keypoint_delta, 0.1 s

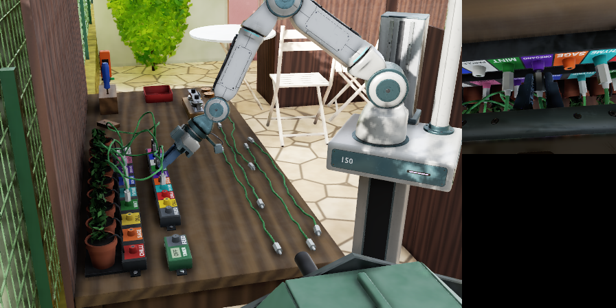R -200 637 1420, -72 68 -16, 22 0 -98, 15. Base. Camera 699, 0 39 92, 100 0 0

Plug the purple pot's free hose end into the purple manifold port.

R498516500507504486501504514 B500500500
